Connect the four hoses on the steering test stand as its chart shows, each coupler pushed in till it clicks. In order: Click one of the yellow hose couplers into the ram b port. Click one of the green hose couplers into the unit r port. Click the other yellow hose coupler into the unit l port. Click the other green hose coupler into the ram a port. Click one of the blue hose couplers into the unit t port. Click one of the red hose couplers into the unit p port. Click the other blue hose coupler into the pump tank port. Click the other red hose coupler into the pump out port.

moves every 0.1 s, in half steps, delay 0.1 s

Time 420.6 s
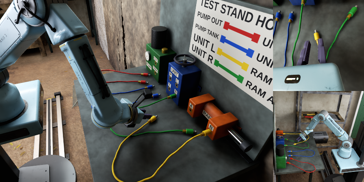C537 R508624376563558551563500422022e440527377

hold
hold
hold
R508512510500498500500
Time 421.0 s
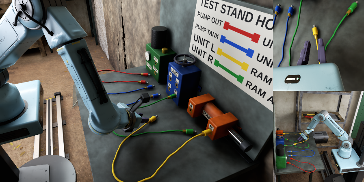C537 R506625373561558553566500425022e440528375

R514526521
R518536525500498500500
R515536522500498500500
R511532515
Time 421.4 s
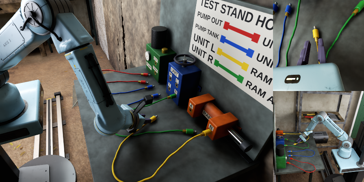C537 R509631378560558554567500426022e443532376

R509528508
R504518504
R501510501
hold
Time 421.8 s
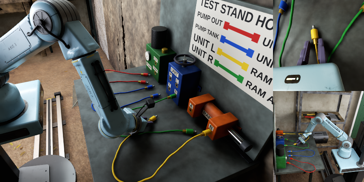C537 R510636379560558554567500426022e446537377

hold
R500502500500500500478
hold
hold
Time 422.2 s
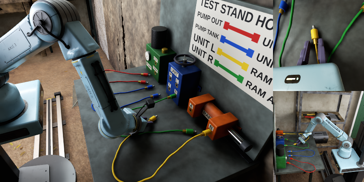C537 R510636379560558555567500426021e446537377

hold
hold
hold
hold
